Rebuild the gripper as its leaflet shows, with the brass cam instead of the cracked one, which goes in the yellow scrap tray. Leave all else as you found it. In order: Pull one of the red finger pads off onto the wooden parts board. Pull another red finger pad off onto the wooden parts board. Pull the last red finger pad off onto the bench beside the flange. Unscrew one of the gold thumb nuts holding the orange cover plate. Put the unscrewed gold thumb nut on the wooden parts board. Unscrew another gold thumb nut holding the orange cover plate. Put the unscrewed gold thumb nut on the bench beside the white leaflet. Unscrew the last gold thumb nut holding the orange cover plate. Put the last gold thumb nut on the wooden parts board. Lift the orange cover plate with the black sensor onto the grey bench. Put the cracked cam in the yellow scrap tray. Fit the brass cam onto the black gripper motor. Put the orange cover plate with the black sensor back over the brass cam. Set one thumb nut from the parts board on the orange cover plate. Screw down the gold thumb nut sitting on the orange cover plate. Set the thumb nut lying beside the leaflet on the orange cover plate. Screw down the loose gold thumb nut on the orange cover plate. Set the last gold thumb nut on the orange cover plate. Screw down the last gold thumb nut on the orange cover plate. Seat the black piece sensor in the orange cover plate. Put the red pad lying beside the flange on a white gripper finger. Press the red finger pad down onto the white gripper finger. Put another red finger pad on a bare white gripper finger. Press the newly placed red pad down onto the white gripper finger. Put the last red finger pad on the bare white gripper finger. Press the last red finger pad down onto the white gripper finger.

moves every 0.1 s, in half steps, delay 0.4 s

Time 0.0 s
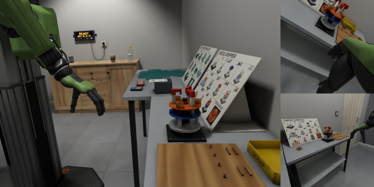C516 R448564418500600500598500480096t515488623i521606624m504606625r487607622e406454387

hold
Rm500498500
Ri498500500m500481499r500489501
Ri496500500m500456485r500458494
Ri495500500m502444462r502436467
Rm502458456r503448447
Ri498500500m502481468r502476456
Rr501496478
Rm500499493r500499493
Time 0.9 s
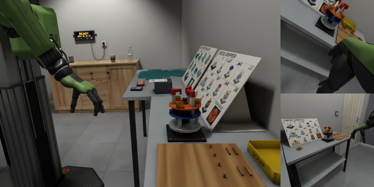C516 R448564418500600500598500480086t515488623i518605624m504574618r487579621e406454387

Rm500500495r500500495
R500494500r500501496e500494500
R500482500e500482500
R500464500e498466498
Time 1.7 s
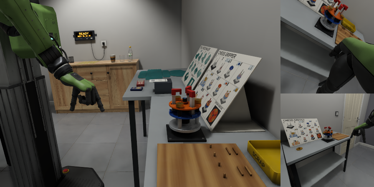C516 R448561418500600500598500480072t515488623i516605624m506544574r490540566e406452387

R500464500e512456505
R500480500e514472507
hold
hold
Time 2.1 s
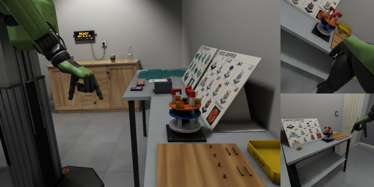C516 R448550419501600500598499481072t515488623i516605624m506544574r490540566e404442386

R512484475493504489500t500502501i500498501
R524466450486508479500t500510501i499490501
R525458438484512475500t500512501i499489501
R521456435484514475500t500513501i500487501
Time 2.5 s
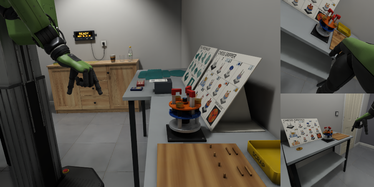C516 R448546418500600500598500480072t515488623i516605624m506544574r490540566e406436387

R517458435482516477500i500487500
R513460437482518479500i500487500
R507462438481518481500t500503498i500489500
R501464438481520483500t500508499i500488500
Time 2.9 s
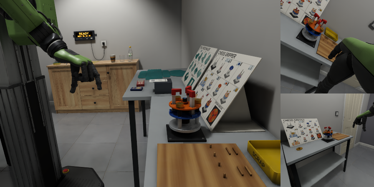C516 R453540408514599491596484475057t515496624i515595625m506544574r490540566e395439382

R493468439483524485500t500510500i500488500
R488472441485526487500t500511500i500493500e420606500
R486482447487528489500t500511500i500495500e419632510
R483492457490530493500t500510500i500497500e434656525
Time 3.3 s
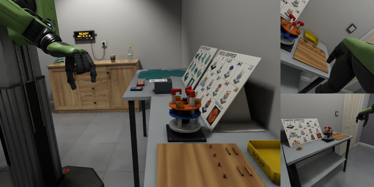C516 R456531394526593475588467466042t515505625i515580625m506544574r490540566e377449376

R484504473496530500500t500506500i500499500
R489514489502528504500t501512497i502484496m500500499r500500499
R499522514509522509500t500503500i500499500m500500501r500500501
R509528537515516513500t501513497i502487496m500500499r500500499
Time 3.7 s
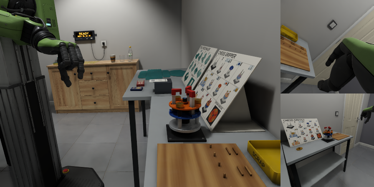C516 R453527381527588461577456454024t515518624i515571626m506543574r490540566e360469376

R520530556521508516500t499497501i498507501m500500501r500500501
R529526570523500516500t499498501i499505501
R534520581523492514500
R537512587523486512500
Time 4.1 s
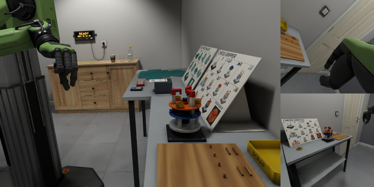C516 R451531381516590460569461439011t516527623i516563624m506543574r490540566e356505388

R539504587521482512500t500499500
R539496587519480510500
R539490589517478507500
R537484589518476505500
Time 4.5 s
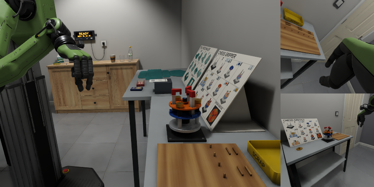C516 R458536399506597478574481436014t515526624i515567625m506543574r490540566e376534412

R535478589516474505500
R533472589514472503500
R527476572512476503500
R513486539
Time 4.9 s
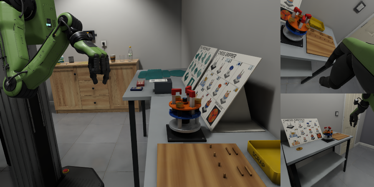C516 R465535416502599490583492445015t515525624i515567625m506543574r490540566e389539426

hold
R500500500
hold
B500500501
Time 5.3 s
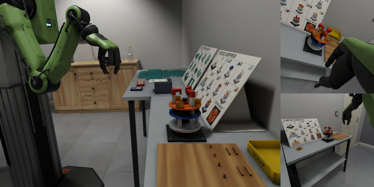C516 R471530433501600500592499460015t515525624i515567625m506543574r490540566e404540442

B500500505
B501500511
B501500518
B501500524
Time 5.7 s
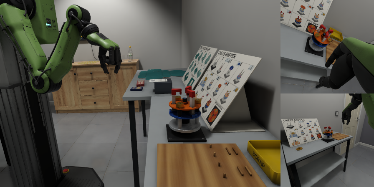C516 R471530433501600500592499460015t515525624i515567625m506543574r490540566e404540442

B502500530
R500500502 B503500535
B503500541
B502500546
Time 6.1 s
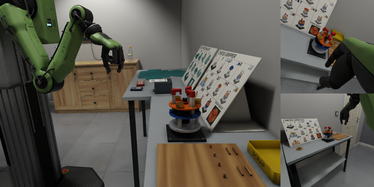C516 R474530436501600500593499464015t515525624i515567625m506543574r490540566e406540443

B503500552
B503500556
B504500561
R502500502500500500500 B504500565
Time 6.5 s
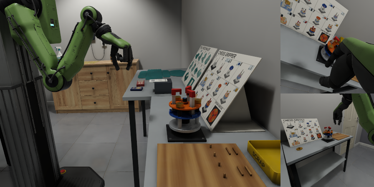C516 R482530449501600500597499474015t515525624i515567625m506543574r490540566e413540448

B505500569
B504500573
B505500577
B505500580
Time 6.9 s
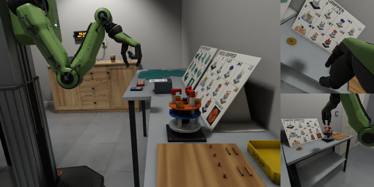C516 R491530470501600500600499491015t515525624i515567625m506543574r490540566e423540457

B505500582
R500500502 B505500584
B505500586
B506501588
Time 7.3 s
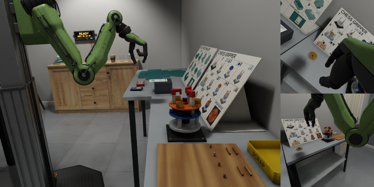C516 R498530498501600501599499513015t515525624i515567625m506543574r490540566e434540471

B506501589
B506501589
B505501588
B505501588
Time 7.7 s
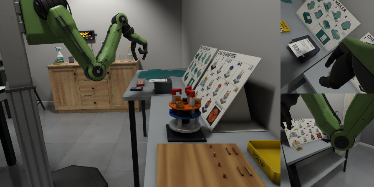C516 R497530532500600501593499537015t515525624i515567625m506543574r490540566e442540489

B505501587
B505501585
B505501583
B505501581
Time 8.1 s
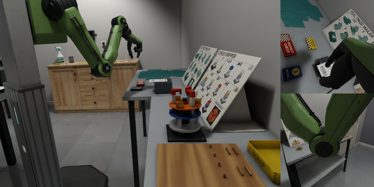C516 R488530566500600501580500560015t515525624i515567625m506543574r490540566e446540510

B505500579
B505500575
B505500572
B504500568
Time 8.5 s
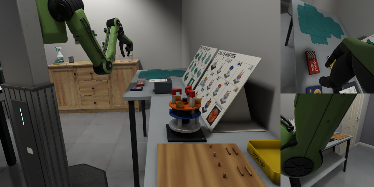C516 R471530595500600501563499578015t515525624i515567625m506543574r490540566e444540531

B504500564
B503500560
B503500555
R500500500 B503500549
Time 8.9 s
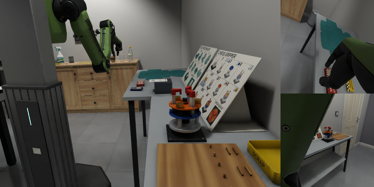C516 R451530616500600501545499589015t515525624i515567625m506543574r490540566e439540548

B503500544
B502500539
R500500498 B502500534
B502500527
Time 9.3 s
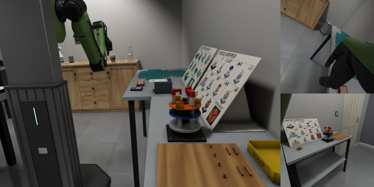C516 R430530631500600501527499596015t515525624i515567625m506543574r490540566e430540563

B502500521
B501500515
R502500500 B500500509
hold
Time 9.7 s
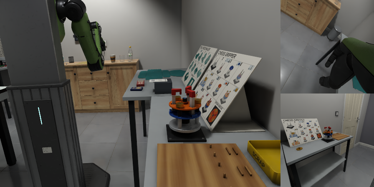C516 R419530636500600501518499598015t515525624i515567625m506543574r490540566e425540568

B495500501
B487500501
B478500502
B470500504
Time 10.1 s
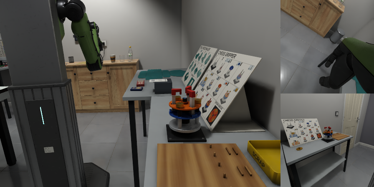C516 R414530638500600501514499599015t515525624i515567625m506543574r490540566e423540571

B463500505
B456500506
B449500507
B443500508
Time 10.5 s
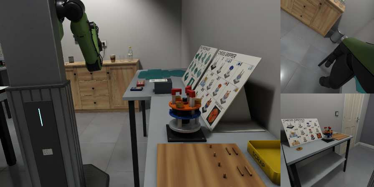C516 R414530632500600500514500599015t515525624i515567625m506543574r490540566e423540566

B439500509
B435499510
B431499510
B429500509
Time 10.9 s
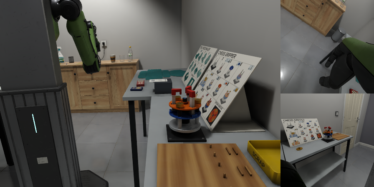C516 R414530610500600500512500599015t515525624i515567625m506543574r490540566e424540543

B427500508
B426499511
B427499511
B429499509
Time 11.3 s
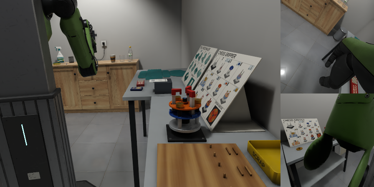C516 R413530587500600501509499600015t515525624i515567625m506543574r490540566e425540524

B431500508
B435500508
B440500508
B444499509
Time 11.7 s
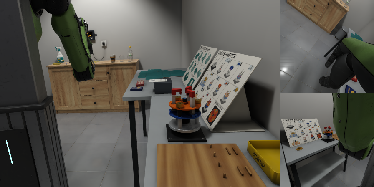C516 R414530556500600501506499600015t515525624i515567625m506543574r490540566e427540494

B450499508
B457500505
B464500502
R500502504500500500500 B471500503
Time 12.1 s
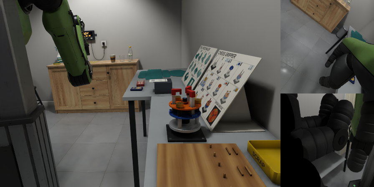C516 R415530530500600501504499600015t515525624i515567625m506543574r490540566e430540468

B480500503
B488500502
B495500500
B499500494
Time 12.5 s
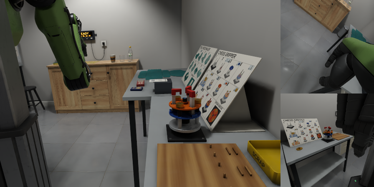C516 R417530513500600501502499600015t515525624i515567625m506543574r490540566e432540450

B501500485
B500500476
R502498498 B499500467
B498500458
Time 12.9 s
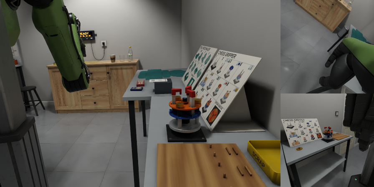C516 R417530509500600501502499600015t515525624i515567625m506543574r490540566e433540444

B498500450
R500500498 B498500444
B499500438
B498500432
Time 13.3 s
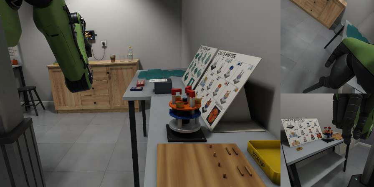C516 R427530507500600501510499600015t515525624i515567625m506543574r490540566e437540441

B498500426
R502500498 B497500422
B497500419
B497500417
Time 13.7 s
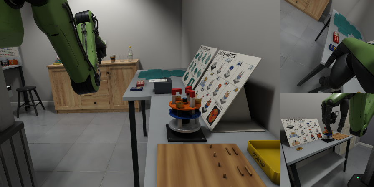C516 R447530498500600501527499596015t515525624i515567625m506543574r490540566e446540432

B498500415
B498500416
B497500416
B497500418
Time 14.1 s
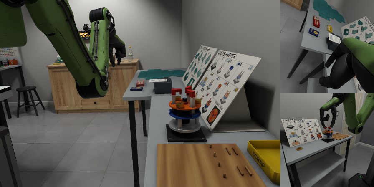C516 R473530481500600501548499588015t515525624i515567625m506543574r490540566e456540417

B497500421
B498500425
B498500430
B498500436
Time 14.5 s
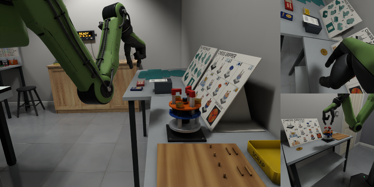C516 R495530456501600501568499573015t515525624i515567625m506543574r490540566e463540399

B498500442
B498500449
R500500502 B499500457
B499500466
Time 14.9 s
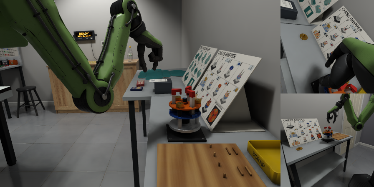C516 R509530431501600501582499557015t515525624i515567625m506543574r490540566e465540381

B499500474
B499500483
R498498502
hold
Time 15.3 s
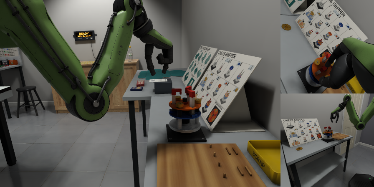C516 R514530413501600501590499544015t515525624i515567625m506543574r490540566e464540369

R500500502
hold
hold
R522510500496500498500
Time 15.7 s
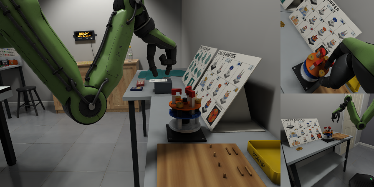C516 R516530408501600501591499541015t515525624i515567625m506543574r490540566e463540365

R546522500492500497500
R566534499490500495500
R574538500488498495500
R572536498488498495500
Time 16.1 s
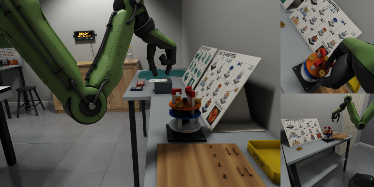C516 R516530408501600501591499541015t515525624i515567625m506543574r490540566e463540365

R566530497490498495500
R552524498494498496500
R536518499496498496500
R518510499
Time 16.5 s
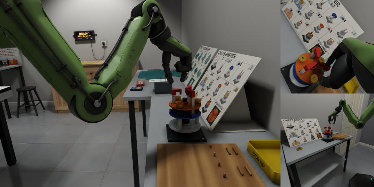C516 R530537408503600493591500542015t515525624i515567625m506543575r490540566e467538363

hold
hold
R500500500500500500500
hold
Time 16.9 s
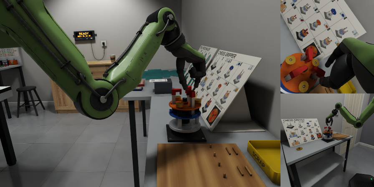C516 R540542407505599488590500543015t515525624i515567625m506543575r490540566e471536362

hold
R500510500
R500518500
R500522500
R500520500
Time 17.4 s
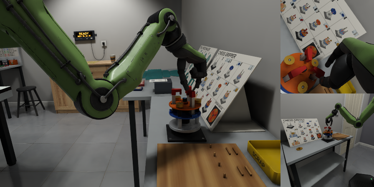C516 R540542407506599488590500543015t515525624i515567625m506543575r490540566e472536362

R500516500
R500512500
hold
hold
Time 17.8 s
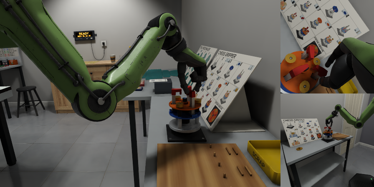C516 R540546407506599488590500543015t515525624i515567625m506543575r490540566e470537361

hold
Rt500505500i500496500
hold
Rt500505500i500496500
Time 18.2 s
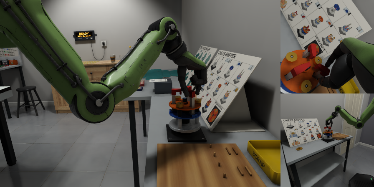C516 R540548407506599488590500543015t515525624i515567625m506543575r490540566e469538360

Rt500504500i500495500
Rt500504500
Rt500504500i500495500
Rt500504500i500495500
Rt500499500i500497500
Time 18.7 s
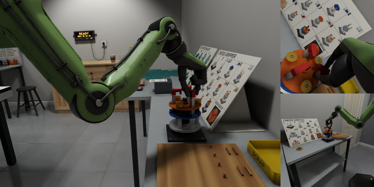C516 R540548407506599488590500543008t515530624i516564625m506543574r490540566e469538360

Rt501511496i502489496m500500499r500500498
R500502500t502522491i504479490m500500497r500500497
Rt504531486i506472485
Ri505473486m500500497r500500497
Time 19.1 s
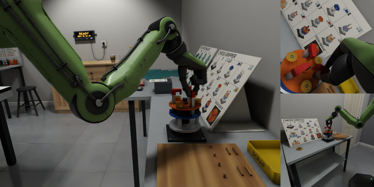C516 R540548407506599488590500543003t515533625i516559626m506543574r490540566e469538360

Rm500500497r500500497
Rm500500497
R500496500m500500497r500500497
R498492500
